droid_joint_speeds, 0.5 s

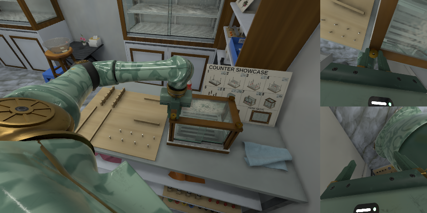R joints -38 9 -10 75 10 -39 5, -9 -254 641, 1 0 -100, -32 95 -1, 110. L joints 61 57 -65 110 113 -117 -55, 412 291 1072, -2 1 -100, 59 -80 -2, 24. Torso joints 476. Base. Camera 86 56 1517, 51 49 -71, 69 -72 0

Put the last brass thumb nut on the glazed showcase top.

[0.00, 0.00, 0.00, 0.00, 0.00, 0.00, 0.00, 0.00, -0.22, -0.07, 0.28, 0.01, 0.00, -0.20, -2.04, 0.85, -0.001, 0.000, 0.000, 0.000]
